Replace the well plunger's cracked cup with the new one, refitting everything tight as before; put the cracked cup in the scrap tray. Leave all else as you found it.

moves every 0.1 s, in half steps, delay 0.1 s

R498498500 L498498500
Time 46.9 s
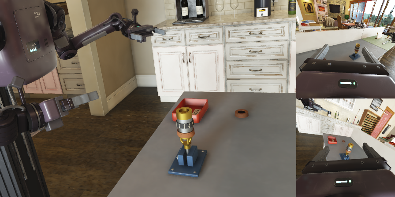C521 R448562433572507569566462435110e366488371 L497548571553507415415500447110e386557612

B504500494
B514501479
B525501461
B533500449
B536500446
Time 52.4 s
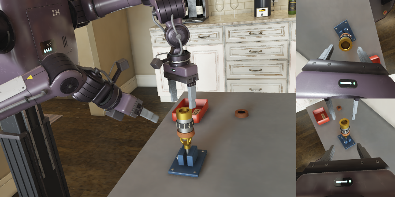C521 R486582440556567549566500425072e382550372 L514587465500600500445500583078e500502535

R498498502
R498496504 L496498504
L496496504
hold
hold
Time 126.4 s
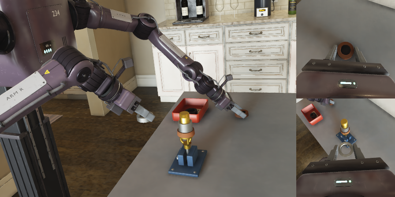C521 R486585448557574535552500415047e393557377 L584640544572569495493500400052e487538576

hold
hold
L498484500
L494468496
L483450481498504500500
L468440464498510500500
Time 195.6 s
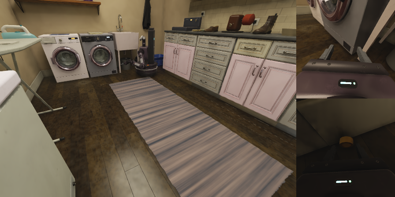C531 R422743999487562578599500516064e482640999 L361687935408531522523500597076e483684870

hold
R500496500
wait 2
R498504507
R495510514
R498514517
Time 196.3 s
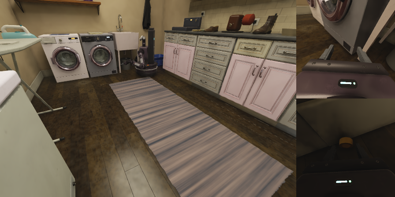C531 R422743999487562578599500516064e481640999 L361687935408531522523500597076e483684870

R497514520
R498512517
R497508512
R499506511
R497504510
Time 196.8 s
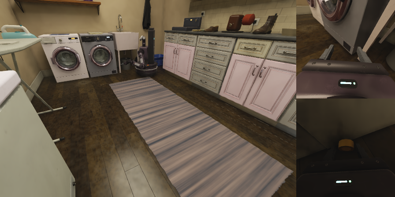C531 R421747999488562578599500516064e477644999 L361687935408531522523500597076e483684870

hold
R501498502
R500498500501500502474
hold
hold
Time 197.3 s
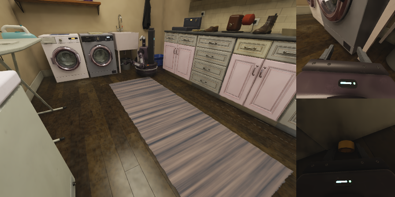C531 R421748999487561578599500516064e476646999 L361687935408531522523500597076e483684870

hold
hold
hold
hold
hold
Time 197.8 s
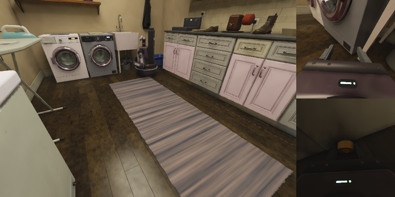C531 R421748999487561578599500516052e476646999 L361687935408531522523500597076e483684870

R501490494
R503482490
R503474490500498500500
R503472488501496502500
R512466486504488502500
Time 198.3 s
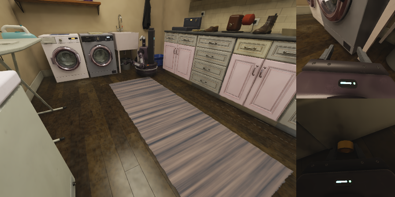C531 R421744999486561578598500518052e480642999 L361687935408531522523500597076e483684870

R518462481507480502500
R521462478508476501500
R522464476510476503500
R520470480507478502500
R515476486505484504500
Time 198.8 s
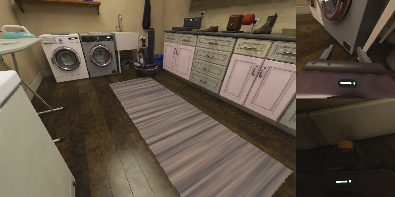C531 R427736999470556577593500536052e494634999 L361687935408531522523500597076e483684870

R507484492504492502500
hold
hold
hold
B499501500
B497505500
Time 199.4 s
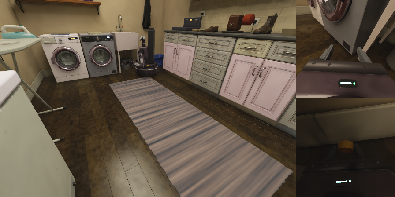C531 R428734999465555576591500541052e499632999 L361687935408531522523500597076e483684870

R500496500 B492510500
B487516500
B483522500
B479527500
B476532500
